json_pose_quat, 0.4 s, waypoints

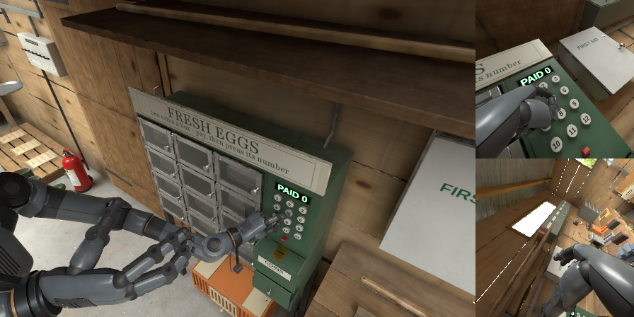R 514 -95 1621, 59 79 15, 80 -59 -7, 96, tips 17 -13 122, 29 106 124, 6 107 125, -18 107 121. L 803 216 1149, 77 29 -57, -53 -21 -82, 0, tips 35 -77 95, 30 -110 120, 6 -40 65, -13 -38 60. Camera 605 -357 1930, 10 77 -63, 99 -15 -2
{"right": {"position": [0.514, -0.095, 1.621], "rotation": [0.363, -0.593, -0.269, -0.666], "gripper": 0.096, "thumb": [0.017, -0.013, 0.122], "index": [0.029, 0.106, 0.124], "middle": [0.006, 0.107, 0.125], "ring": [-0.018, 0.107, 0.121]}, "left": {"position": [0.803, 0.216, 1.149], "rotation": [0.379, -0.733, 0.499, -0.264], "gripper": 0.000, "thumb": [0.035, -0.077, 0.095], "index": [0.030, -0.110, 0.120], "middle": [0.006, -0.040, 0.065], "ring": [-0.013, -0.038, 0.060]}}

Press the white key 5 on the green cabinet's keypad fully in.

{"right": {"position": [0.513, -0.095, 1.622], "rotation": [0.364, -0.592, -0.269, -0.667]}, "left": {"position": [0.810, 0.224, 1.151], "thumb": [0.036, -0.077, 0.096], "index": [0.029, -0.109, 0.121], "ring": [-0.013, -0.037, 0.060]}}
